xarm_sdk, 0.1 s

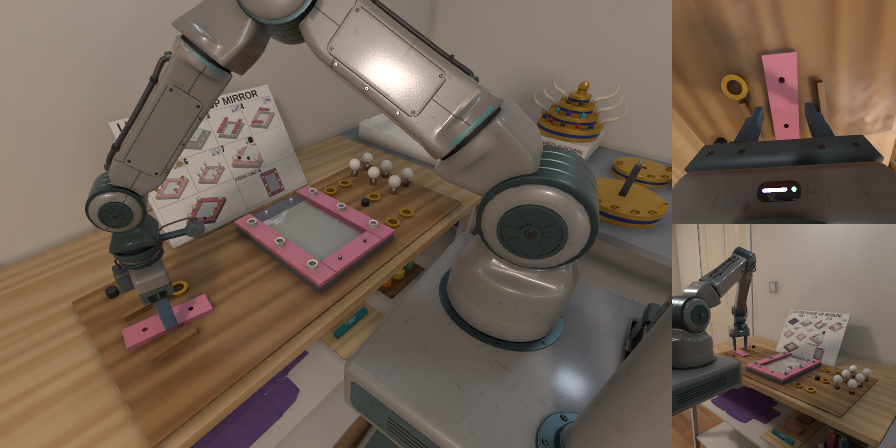R 519 284 46, 0 1 -100, -97 26 0, 59. Base. Camera 19 410 534, 52 -62 -59, -77 -64 0
arm.set_servo_cartesian([519.1, 284.4, 46.0, 179.9, 0.3, -105.2])
arm.set_gripper_position(455)
base.move(0.0, 0.0, 0.0)

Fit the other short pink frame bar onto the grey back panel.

arm.set_servo_cartesian([518.7, 285.5, 25.8, 179.8, 0.2, -105.2])
